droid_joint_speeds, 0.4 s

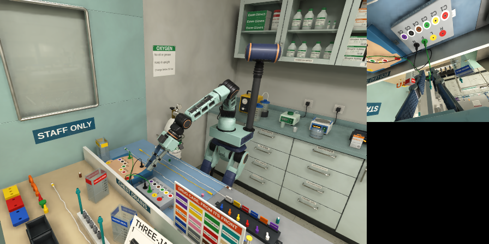R joints -32 50 -40 79 26 22 5, 786 29 1048, 63 -19 -75, 22 97 -7, 19. Torso joints 400. Base. Camera 1311 734 1621, -69 -63 -36, -69 72 3

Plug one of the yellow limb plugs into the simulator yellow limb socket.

[-0.02, -0.02, -0.01, 0.03, -0.01, -0.01, 0.00, 0.86, 0.000, 0.220, -0.079, -0.005]
